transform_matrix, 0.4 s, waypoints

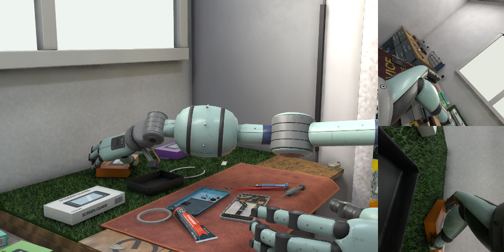R 705 -706 18, 0 -78 -63, 100 -2 3, 86, tips 15 -3 125, 18 105 124, 4 92 125, -13 97 122. L 463 15 158, 41 -91 -2, -91 -41 -9, 96, tips 15 12 123, 21 -106 124, 4 -106 125, -13 -107 122. Camera 643 459 344, -12 -98 -18, -99 12 -1
right matrix: 0.035 0.999 0.001 0.705 0.629 -0.021 -0.777 -0.706 -0.777 0.028 -0.629 0.018; gripper: 0.086; thumb: 0.015 -0.003 0.125; index: 0.018 0.105 0.124; middle: 0.004 0.092 0.125; ring: -0.013 0.097 0.122
left matrix: -0.074 -0.910 0.408 0.463 -0.050 -0.406 -0.913 0.015 0.996 -0.088 -0.015 0.158; gripper: 0.096; thumb: 0.015 0.012 0.123; index: 0.021 -0.106 0.124; middle: 0.004 -0.106 0.125; ring: -0.013 -0.107 0.122

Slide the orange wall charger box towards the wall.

right matrix: 0.019 1.000 -0.006 0.701 0.626 -0.017 -0.780 -0.705 -0.779 0.011 -0.626 0.049; gripper: 0.024; thumb: 0.017 0.043 0.119; index: 0.020 0.077 0.128; middle: 0.004 0.082 0.125; ring: -0.013 0.093 0.122
left matrix: -0.075 -0.910 0.408 0.464 -0.050 -0.406 -0.913 0.014 0.996 -0.088 -0.015 0.158
